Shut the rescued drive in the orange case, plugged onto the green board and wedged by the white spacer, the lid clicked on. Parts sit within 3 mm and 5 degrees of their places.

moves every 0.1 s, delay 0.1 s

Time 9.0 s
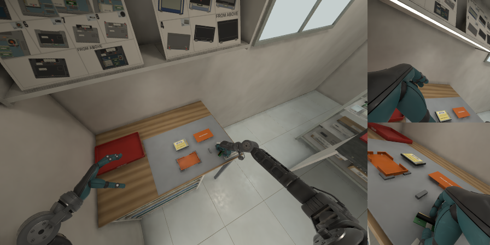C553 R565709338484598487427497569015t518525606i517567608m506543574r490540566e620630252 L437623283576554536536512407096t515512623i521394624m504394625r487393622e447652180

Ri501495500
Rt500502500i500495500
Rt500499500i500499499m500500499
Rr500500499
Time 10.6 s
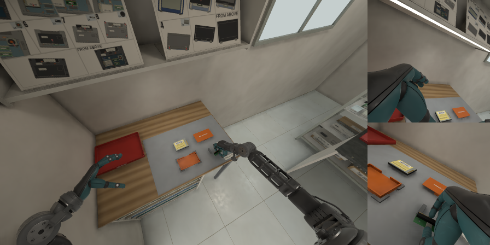C553 R555701335481598491448498586011t518527606i518563608m506543571r490540563e620632244 L437623283576554536536512407096t515512623i521394624m504394625r487393622e447652180

R462500490501533500500
R459500489500535500500e431533462
R456501487500536500500t500501500e434523472
R454500488500537499500e439515483
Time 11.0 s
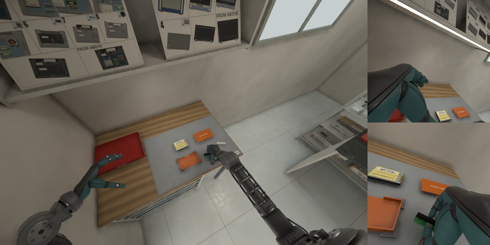C553 R537701330478598501495498600011t518527606i518563608m506543571r490540563e597647228 L437623283576554536536512407096t515512623i521394624m504394625r487393622e448652180

R453500488500537499500e442510494
R451501487500538500500i500498500e446507505
R451501487500538500500e450504516
R452500488500537500500i500498499e451500526
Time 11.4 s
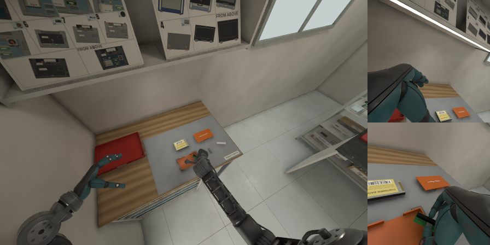C553 R518701325482598512549498587011t518528606i518563608m506543571r490540563e573652224 L437623283576554536536512407096t515512623i521394624m504394625r487393622e448652180

R452501488500537500500e451496533
R454502488499535499500e451491537
R461503490499530499500e457489535
R477506494499518500500i500499500e474491524
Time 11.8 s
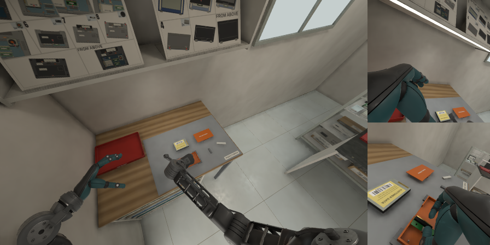C553 R499701320492598520586497551010t518528606i518562607m506543571r490540563e552651236 L437623283576554536536512407096t515512623i521394624m504394625r487393622e448652180

R492509497499508500500t500501500m500500503r500500503e491496513
R499507498t500505500i501496500
Ri501495500
Rt500505500
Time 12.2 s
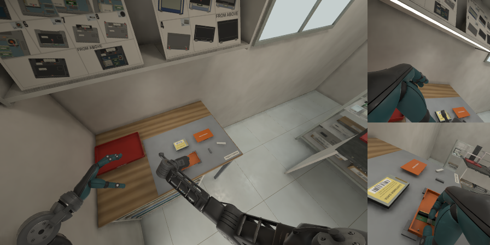C553 R495704319495598521592497540006t518530606i518560608m506543574r490540566e545648243 L437623283576554536536512407096t515512623i521394624m504394625r487393622e447652180

Rt500503500i500495500
Rt500503500i500495500
Rt500503500i500495500
Rt500503500
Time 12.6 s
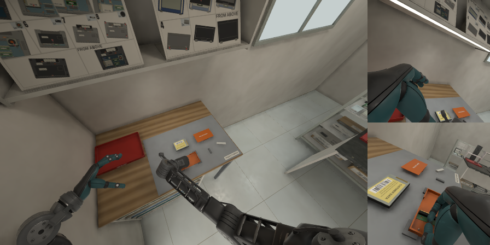C553 R495704319494598520592497540000t518535606i519554608m506543574r490540566e545648243 L437623283576554536536512407096t515512623i521394624m504394625r487393622e447652180

R499501499502500500500t500503500
Rt500504500
R499501498t500504500i500499500
Rt500505500
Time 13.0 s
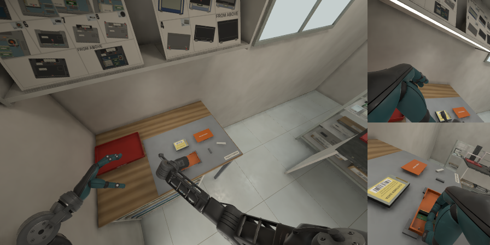C553 R495704319494597522592496540000t518539607i519552608m506543574r490540566e545649242 L437623283576554536536512407096t515512623i521394624m504394625r487393622e447652180

R501500501t500493500i499510500
R503500502499499501500t499484499i498518499e506501503
R505500503499498502500e511502505
R506499503499498502500e512502505
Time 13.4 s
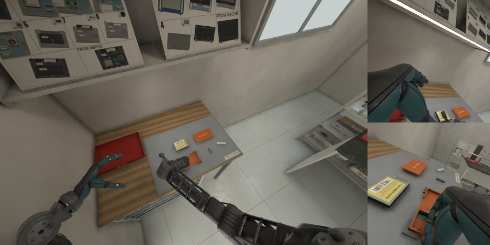C553 R495704319493597521591498541009t517530607i518564608m506543574r490540566e546649242 L437623283576554536536512407096t515512623i521394624m504394625r487393622e448652180

R506500502498498502500t500496500e512502505
R506500502498498502500e512502505
R506500502499498502500e512502505
R506500502499498502500e512501506
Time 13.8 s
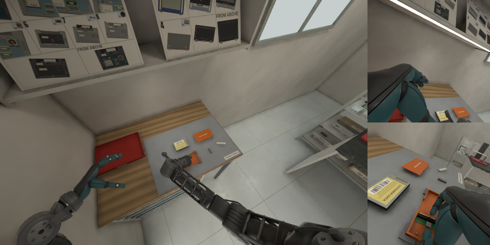C553 R498704320490598519590501544018t517524606i517570607m506543574r490540566e551650245 L437623283576554536536512407096t515512623i521394624m504394625r487393622e448652180

R505500502498499502500e511501505
R504501502498499502500
R504503502
R503505501500499501500
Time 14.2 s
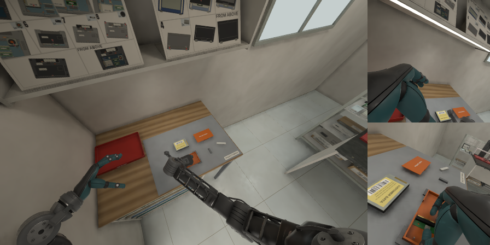C553 R500704321487598517589505545018t517523606i517570607m506543574r490540566e556650247 L437623283576554536536512407096t515512623i521394624m504394625r487393622e448652180

R501506501500499501500
R501508500
R501507501
R503504501
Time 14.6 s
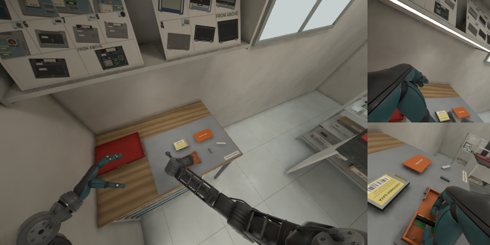C553 R500707321486598516589505546018t517523606i517570607m506543574r490540566e557650246 L437623283576554536536512407096t515512623i521394624m504394625r487393622e447652180

R506501503
R508500503
R508500503
R507500503
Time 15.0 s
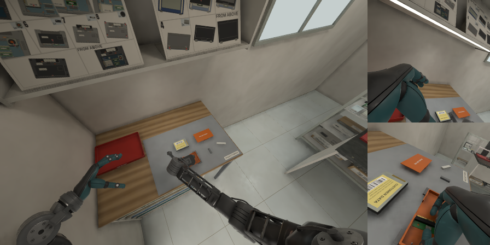C553 R503708322486598516589505546018t517523606i517570607m506543574r490540566e558651246 L437623283576554536536512407096t515512623i521394624m504394625r487393622e447652180

R506500503
R504500502
R501500501
hold
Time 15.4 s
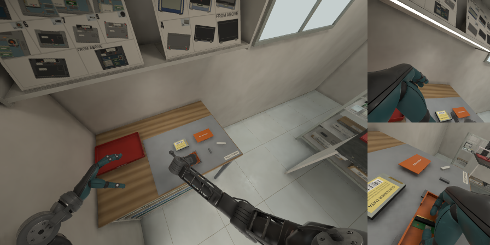C553 R505708323486598516589505546018t517523606i517570607m506543574r490540566e560651246 L437623283576554536536512407096t515512623i521394624m504394625r487393622e447652180

hold
hold
R499500500501497498500
R498501499502494495500
R498501499502494494500
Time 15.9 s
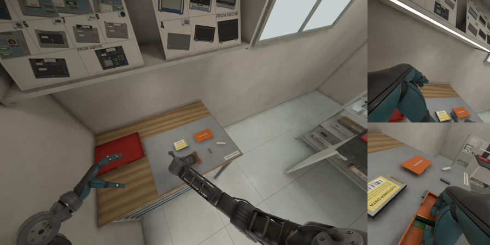C553 R505708323487598517587503549018t517523606i517570607m506543574r490540566e560651247 L437623283576554536536512407096t515512623i521394624m504394625r487393622e447652180

R498501500502494495500
R499501501502496497500
hold
hold
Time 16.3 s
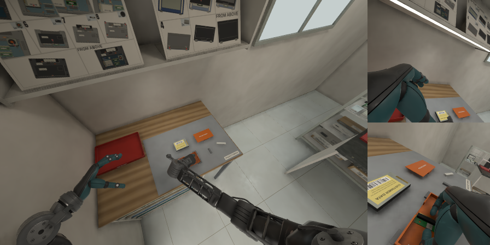C553 R504708323492598519584496555018t517523606i517570607m506543574r490540566e560651247 L437623283576554536536512407096t515512623i521394624m504394625r487393622e447652180

Rt500505500i500495500
hold
hold
Ri501495500
Rt500501500
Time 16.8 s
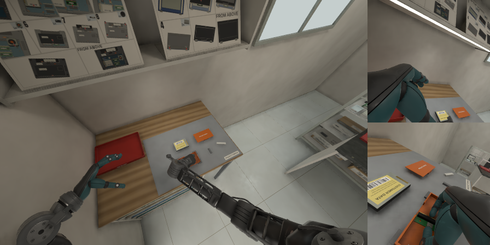C553 R504708323492598519584496555012t517528606i517566608m506543574r490540566e560651247 L437623283576554536536512407096t515512623i521394624m504394625r487393622e447652180

Rt500502500i500498500
Rt500499500m500500499r500500499
Ri500500499r500500498
Rm500500498
